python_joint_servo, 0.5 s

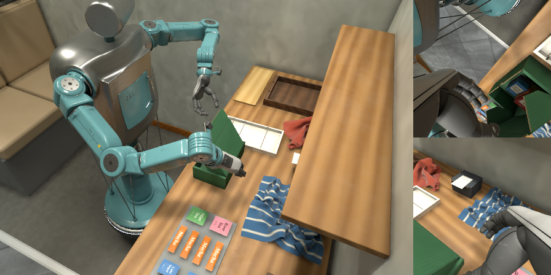R joints 68 23 -32 69 62 -89 26, 606 -160 186, -31 41 -86, 95 19 -25, 78, tips 15 0 124, 21 93 126, 4 93 125. L joints 80 57 -78 131 79 -45 -106, 439 77 205, 78 -51 -36, 61 53 59, 40, tips 15 -20 124, 21 -74 125, 4 -75 125. Torso joints 334. Base. Camera 817 -763 965, -30 64 -71, 90 43 0
right.servo_j([1.195, 0.402, -0.558, 1.203, 1.078, -1.548, 0.449])
right.gripper.move(0.078)
right.move_thumb(0.015, 0.000, 0.124)
right.move_index(0.021, 0.093, 0.126)
right.move_middle(0.004, 0.093, 0.125)
left.servo_j([1.398, 0.993, -1.357, 2.292, 1.386, -0.781, -1.843])
left.gripper.move(0.040)
left.move_thumb(0.015, -0.020, 0.124)
left.move_index(0.021, -0.074, 0.125)
left.move_middle(0.004, -0.075, 0.125)
torso.move(0.334)
base.move(0.000, 0.000, 0.000)

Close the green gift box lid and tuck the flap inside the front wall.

right.servo_j([1.274, 0.214, -0.487, 0.767, 1.122, -1.538, 0.728])
right.move_thumb(0.015, 0.001, 0.124)
right.move_index(0.021, 0.092, 0.125)
left.servo_j([1.582, 0.800, -1.357, 2.194, 1.470, -1.033, -2.062])
left.move_thumb(0.015, -0.019, 0.124)
